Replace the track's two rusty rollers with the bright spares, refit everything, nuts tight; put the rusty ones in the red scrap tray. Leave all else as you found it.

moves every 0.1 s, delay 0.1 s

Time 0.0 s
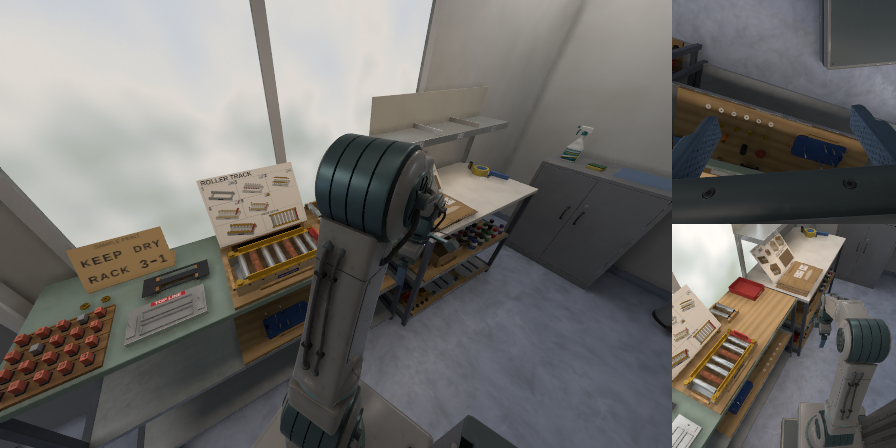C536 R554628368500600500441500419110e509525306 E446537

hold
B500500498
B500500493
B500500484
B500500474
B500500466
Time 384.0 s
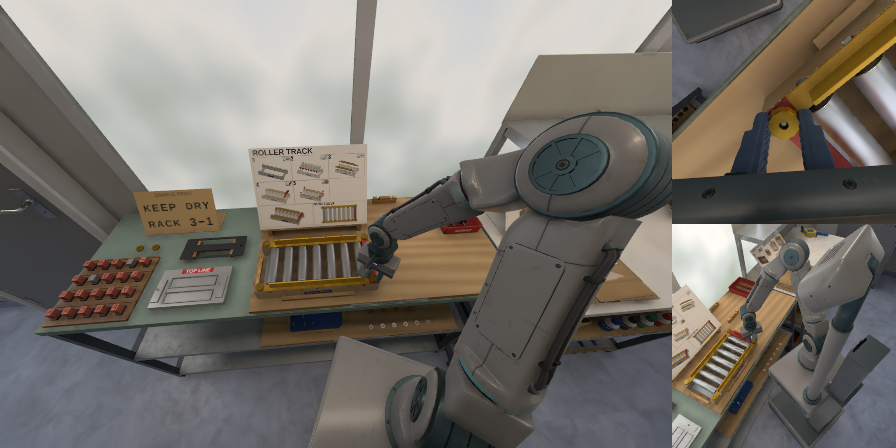C547 R530661342499600500429499571023e560530300 E518548

R500500499500558499500
R500500500500550500500
R500500500500538500500
R500500500499521500500
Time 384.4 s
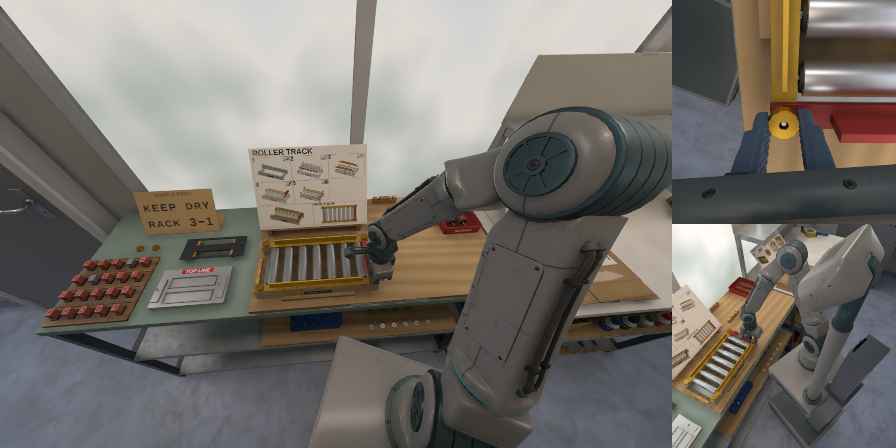C547 R530661342500600501497499600023e554529299 E518548

R500500500500508500500
hold
R500500500500500500500
hold
R500500500500499500510
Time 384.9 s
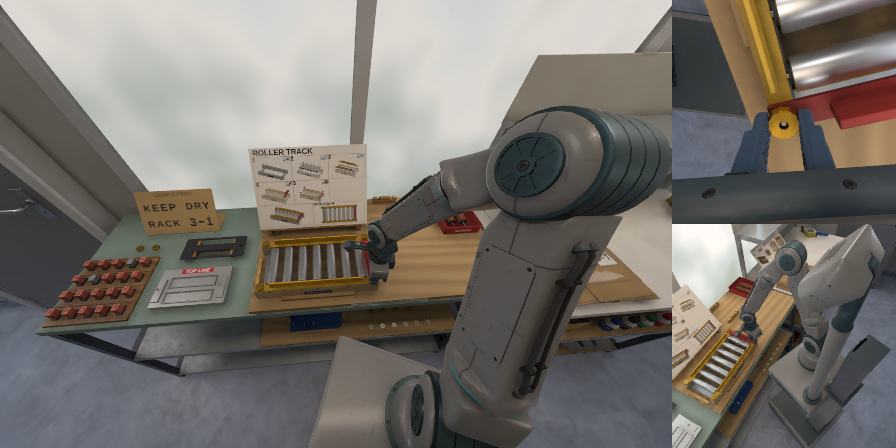C547 R530661342500600500509500600023e553529299 E518548

R500500500500498500508
R500500500500490500500
R500500500500479500500
R500500500500465500500
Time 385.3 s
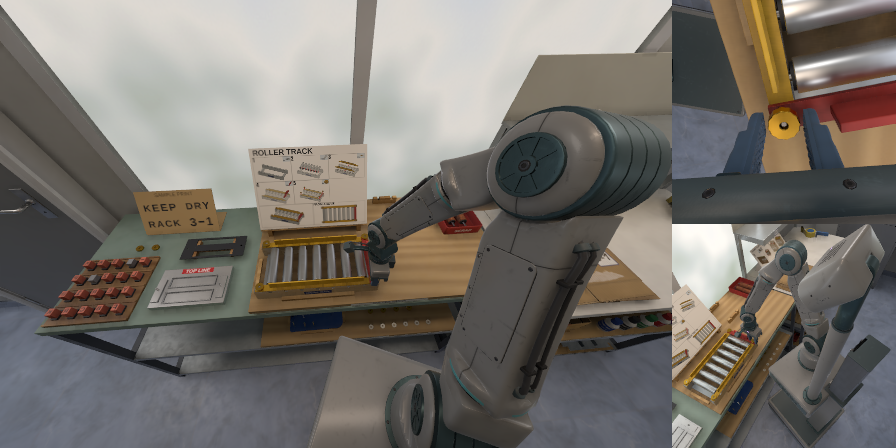C547 R530661342500600500495500600031e554529299 E518548

R500500500500452500500e518504503
R501500500500444500500
R501500500500441500500
R500500500500440500500
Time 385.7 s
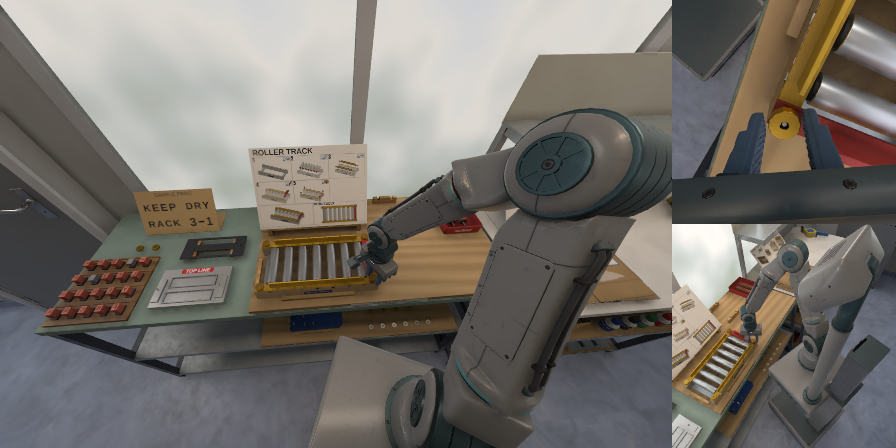C547 R530660342500600500438500578031e559530300 E518548

R499500499500439500500e525509506
R500500500500440501500
R501500500500440501500
R500500500500440500500
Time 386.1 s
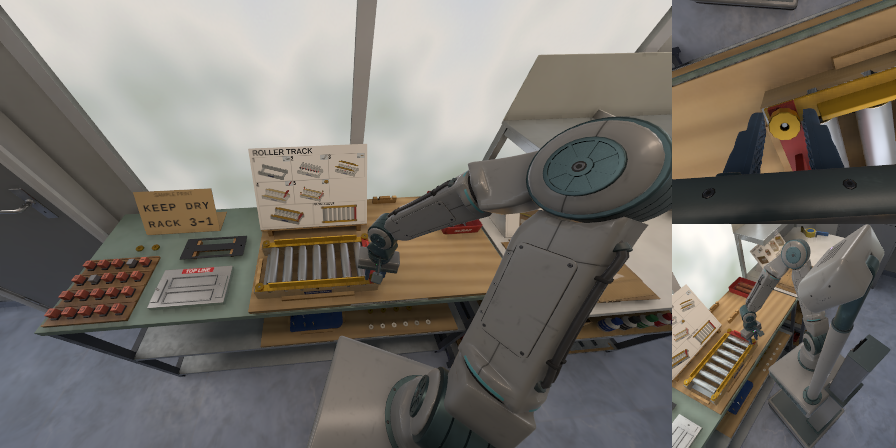C547 R530660342499600500400499496031e571535302 E518548

R499500500500440500500e525514508
R500500500500440500500
R501500500500440500500e528518508
R500500499500440500500
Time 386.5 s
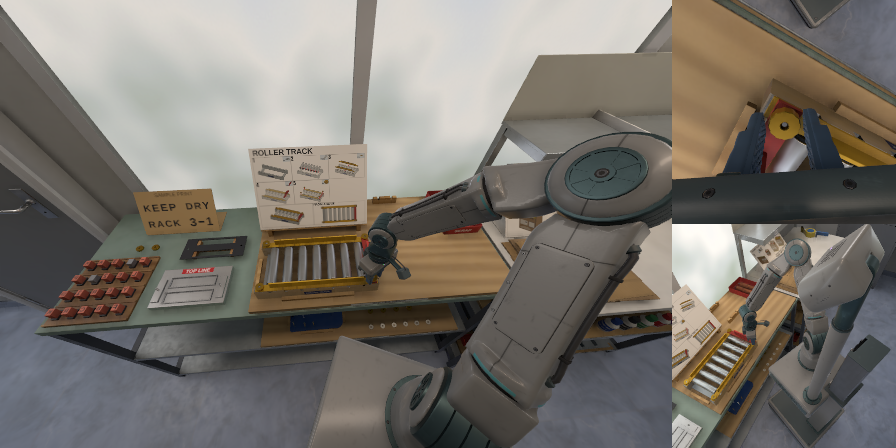C547 R530661342500600500436500423031e581541305 E518548

R499500500500440500500e527521508
R500501500501440500500
R500501500501440501500
R500500499500440500500e523523507
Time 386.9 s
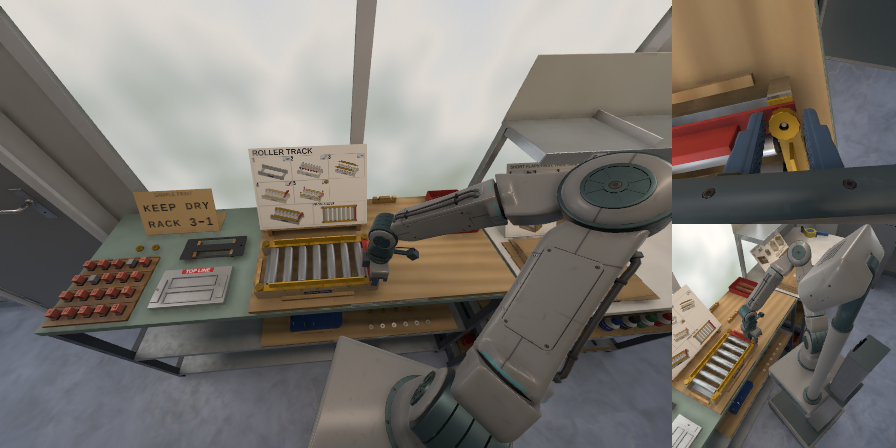C547 R530661341500600500514500401031e591549308 E518548

R500500500500440500500
R500500500500440500500
R500500500500440500500e518523507
R500500500500440500500
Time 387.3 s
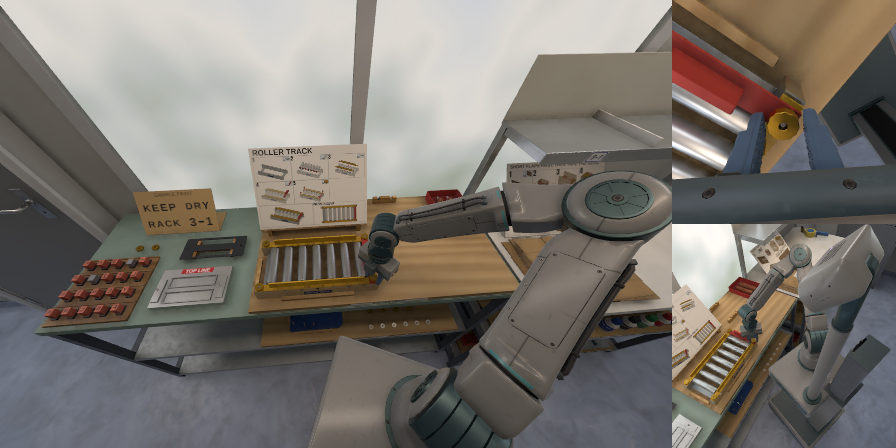C547 R530660341500600500583500444031e600558311 E518548

R500501500500439501500
R500500500500439501500e514522505
R499500499500440501500
R500500500501446500500e511520505
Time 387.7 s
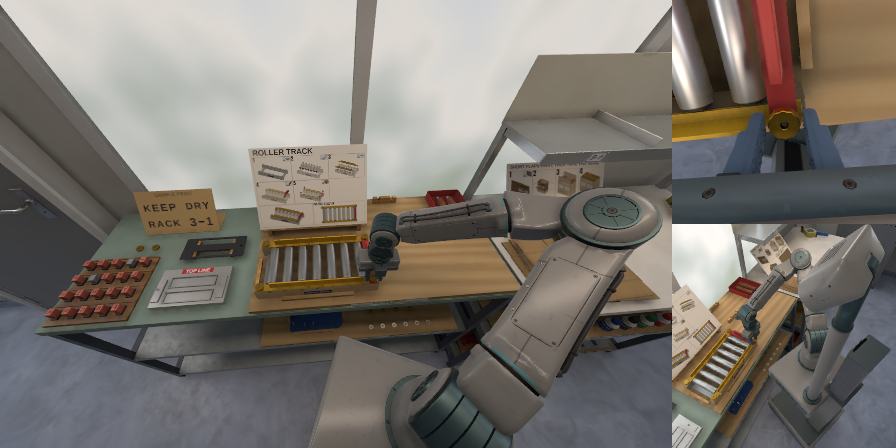C547 R530660342500600500597500524031e605567313 E518548

R500500500501456500500
R500500500500471500488
hold
R500500500500505500500
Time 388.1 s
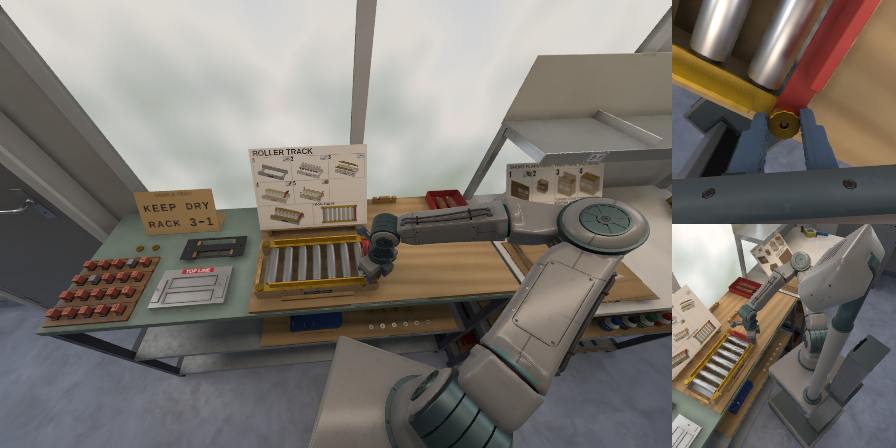C547 R530661342500600500577500563023e607572314 E518548

R500500500500521500500
R500500500500536500500e495489497
R500500500500549500500
R500500500500557500500e489482496
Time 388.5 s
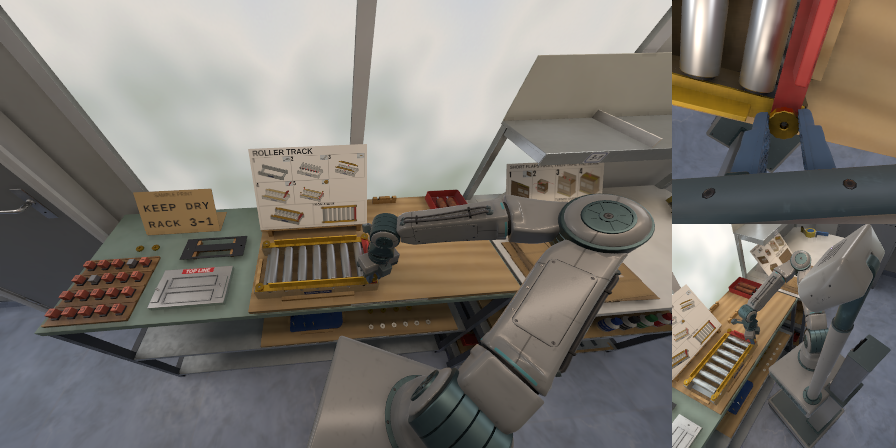C547 R530661342500600500594500534023e606569314 E518548

R500500500500559499500
R500500500499560499500
R500500500499560499500e485479495
R500500500500561499500
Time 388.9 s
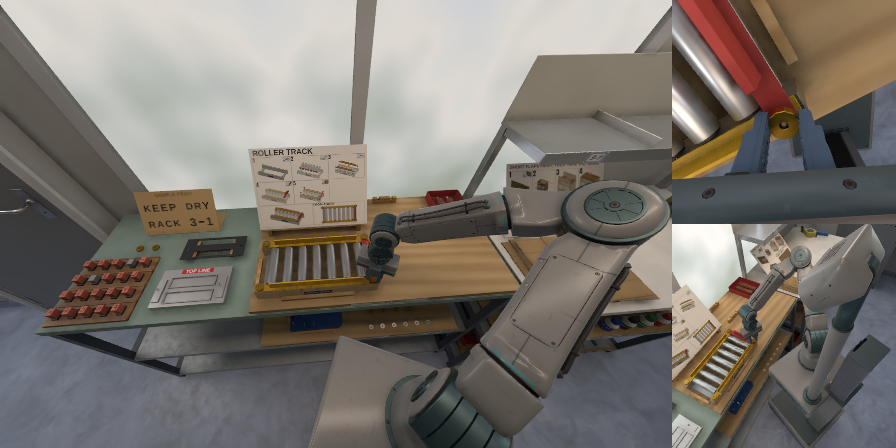C547 R530661342500600500583500445023e600559311 E518548

R501500500500560499500
R501500500500560499500e481478494
R501500500499560500500
R501500500499561500500
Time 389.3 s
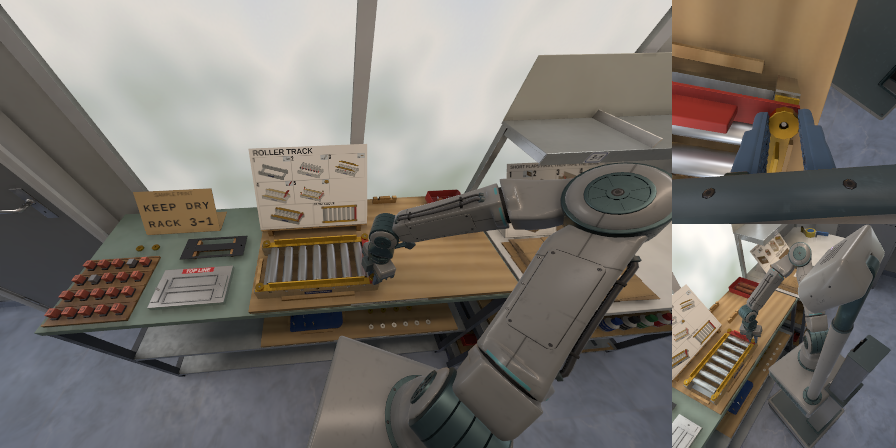C547 R529661342499600500515500401023e593550309 E518548

R501500500499561499500
R501500499499561499500e474479493
R501500499499560499500
R501500499499560499500e475483493
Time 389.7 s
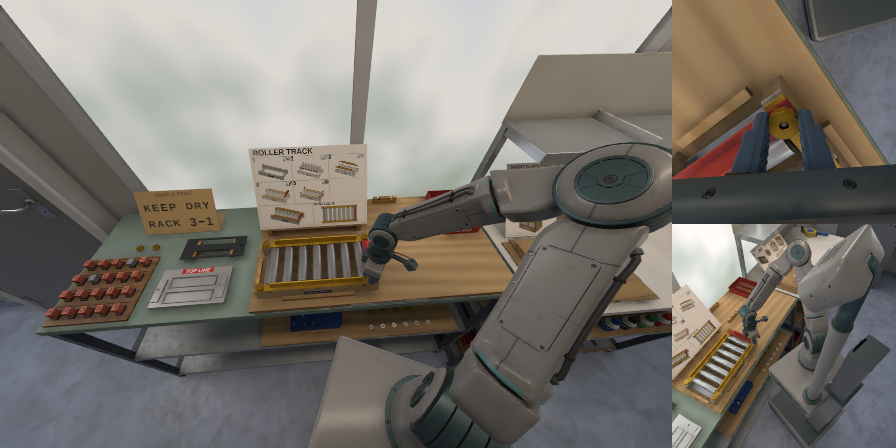C547 R529661342499600500445500417023e585543306 E518548

R501500499499560499500
R501500499500560499500e474485493
R501500499500560499500
R501500499499560499500
